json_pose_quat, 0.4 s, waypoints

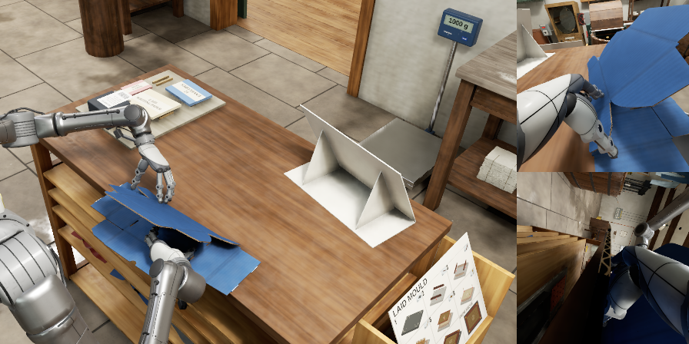R 542 -63 14, 80 46 -39, -44 88 15, 100, tips 9 -6 133, 24 108 136, 6 113 136, -11 113 132. L 604 136 50, -45 -14 -88, -25 97 -2, 104, tips 9 11 133, 24 -106 137, 7 -113 136, -12 -113 131. Base. Camera -127 -976 1189, 58 52 -63, 70 -72 5
{"right": {"position": [0.542, -0.063, 0.014], "rotation": [0.520, -0.150, 0.820, 0.187], "gripper": 0.100, "thumb": [0.009, -0.006, 0.133], "index": [0.024, 0.108, 0.136], "middle": [0.006, 0.113, 0.136], "ring": [-0.011, 0.113, 0.132]}, "left": {"position": [0.604, 0.136, 0.050], "rotation": [0.242, 0.120, -0.962, 0.042], "gripper": 0.104, "thumb": [0.009, 0.011, 0.133], "index": [0.024, -0.106, 0.137], "middle": [0.007, -0.113, 0.136], "ring": [-0.012, -0.113, 0.131]}, "base": [0.000, 0.000, 0.000]}

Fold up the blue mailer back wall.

{"right": {"position": [0.541, -0.063, 0.005], "rotation": [0.505, -0.138, 0.828, 0.203], "thumb": [0.010, -0.005, 0.133], "index": [0.024, 0.112, 0.135], "middle": [0.006, 0.113, 0.135]}, "left": {"position": [0.592, 0.130, 0.072], "rotation": [0.377, 0.300, -0.866, 0.134], "thumb": [0.009, 0.010, 0.133], "index": [0.026, -0.112, 0.135]}}
